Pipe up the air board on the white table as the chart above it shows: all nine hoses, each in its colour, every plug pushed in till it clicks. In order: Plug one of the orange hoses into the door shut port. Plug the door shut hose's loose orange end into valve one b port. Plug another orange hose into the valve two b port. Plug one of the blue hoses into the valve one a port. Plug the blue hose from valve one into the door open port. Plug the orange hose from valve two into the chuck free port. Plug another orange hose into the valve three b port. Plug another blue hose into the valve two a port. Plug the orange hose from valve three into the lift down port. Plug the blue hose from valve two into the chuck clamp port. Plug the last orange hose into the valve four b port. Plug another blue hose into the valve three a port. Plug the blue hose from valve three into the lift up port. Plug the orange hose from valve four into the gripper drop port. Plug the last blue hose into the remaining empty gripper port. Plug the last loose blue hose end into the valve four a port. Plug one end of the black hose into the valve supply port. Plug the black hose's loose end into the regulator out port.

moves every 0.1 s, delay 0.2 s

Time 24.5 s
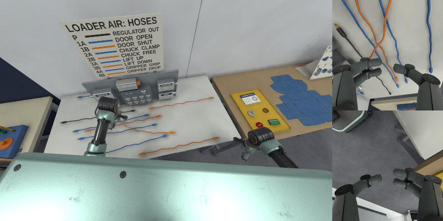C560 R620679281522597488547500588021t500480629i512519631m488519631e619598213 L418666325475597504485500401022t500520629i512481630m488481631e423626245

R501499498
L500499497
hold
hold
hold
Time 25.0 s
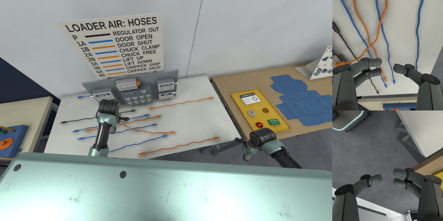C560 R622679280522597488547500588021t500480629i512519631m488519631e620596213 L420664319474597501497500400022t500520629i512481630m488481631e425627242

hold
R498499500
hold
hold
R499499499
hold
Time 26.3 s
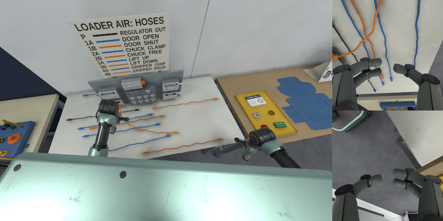C560 R620680281522597488547500588021t500480629i512519631m488519631e618597211 L419664319473596501497500400022t500520629i512481630m488481631e424627243

R498498499500500500500 B493563563
B492567567
B492568568
B492567567
B493563564
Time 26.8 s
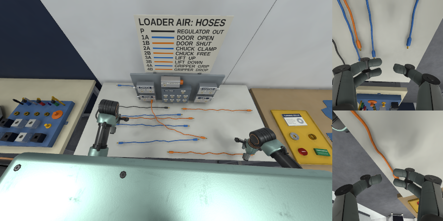C560 R621679280522597488547500588021t500480629i512519631m488519631e623596209 L420664318474597501497500400022t500520629i512481630m488481631e429627242

B494556557
R501500499 B495549550
B496539539
B498526526
B499513514
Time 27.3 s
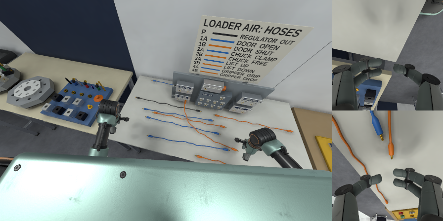C560 R622679280522597488547500588021t500480629i512519631m488519631e623597211 L421665318475597501497500400022t500520629i512481630m488481631e429627242

hold
hold
hold
hold
hold
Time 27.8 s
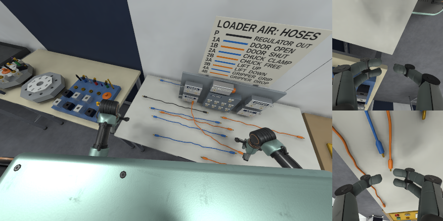C560 R621679281522597488547500588021t500480629i512519631m488519631e619597213 L420664319474597501497500400022t500520629i512481630m488481631e425627242

hold
hold
hold
R501500499
R501503500
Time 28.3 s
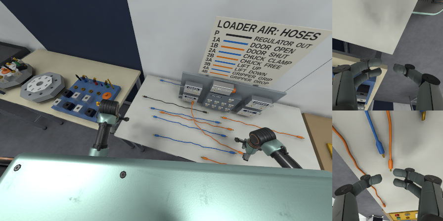C560 R622679281522597488547500588021t500480629i512519631m488519631e620597213 L421664319474597501497500400022t500520629i512481630m488481631e426627242

R501508501
R503515502500499500500
R504522503
R503525502
R501524501
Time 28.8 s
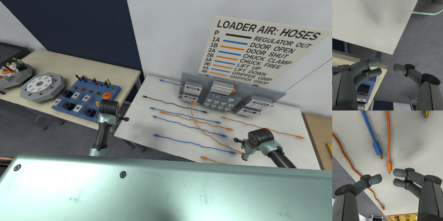C560 R623684281522597488546500589021t500480629i512519631m488519631e617600213 L420664319474597501497500400022t500520629i512481630m488481631e425627242

R500519500
R500514499
R499509499
R500505499
R499502499
